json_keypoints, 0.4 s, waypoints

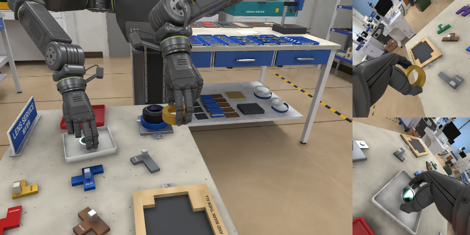R 645 -103 22, 0 0 -100, 87 50 0, 52, tips 13 7 105, 20 73 106, 5 71 106, -9 33 56, -18 33 50. L 703 109 131, 0 0 -100, -94 -34 0, 52, tips 13 -7 104, 19 -71 106, 5 -71 105, -9 -36 47, -18 -35 43. Base. Camera 1191 106 381, -88 0 -47, -1 100 3
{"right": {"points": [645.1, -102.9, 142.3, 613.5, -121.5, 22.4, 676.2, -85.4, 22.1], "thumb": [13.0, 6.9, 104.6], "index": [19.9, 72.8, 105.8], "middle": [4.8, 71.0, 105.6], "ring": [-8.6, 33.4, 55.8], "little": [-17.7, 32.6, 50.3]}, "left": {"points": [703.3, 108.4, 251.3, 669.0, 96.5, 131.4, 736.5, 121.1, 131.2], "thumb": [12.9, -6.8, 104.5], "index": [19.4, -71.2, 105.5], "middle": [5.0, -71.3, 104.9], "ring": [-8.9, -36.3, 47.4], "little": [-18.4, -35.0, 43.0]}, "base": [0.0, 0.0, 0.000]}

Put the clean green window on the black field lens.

{"right": {"points": [644.4, -103.4, 140.6, 624.8, -115.0, 20.7, 663.8, -92.6, 20.5], "thumb": [13.0, 10.9, 103.8], "index": [20.0, 64.9, 104.8], "middle": [5.0, 63.9, 104.9], "ring": [-8.6, 33.4, 55.6], "little": [-17.3, 32.4, 50.5]}, "left": {"points": [703.2, 108.4, 251.4, 676.0, 99.1, 131.5, 729.4, 118.6, 131.4], "thumb": [14.7, -31.8, 100.4], "index": [19.1, -58.6, 104.5], "middle": [5.0, -59.5, 102.4], "ring": [-9.1, -36.5, 47.2], "little": [-17.9, -34.3, 42.8]}, "base": [-0.1, 0.0, 0.000]}
